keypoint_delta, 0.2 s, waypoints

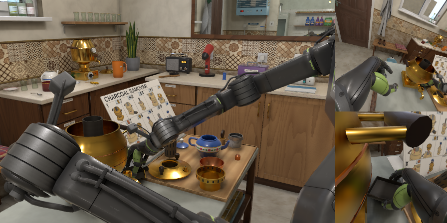R -134 489 918, -40 90 -16, -37 0 93, 67, tips 15 6 124, 24 88 125, 6 88 125, -10 40 63, -21 39 57. L -197 241 481, 19 58 79, 97 0 -24, 20, tips 15 -22 124, 15 -71 125, 6 -43 74, -10 -40 66, -21 -39 59. Base. Camera 1279, 0 28 96, 100 0 0

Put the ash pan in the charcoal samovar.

R501502500494500512505501485t501523498i499488500m500489499r500500496l500500497 L500500500495500501504500499t500500500i500500500m500500499r500500500l500500500 B500500500
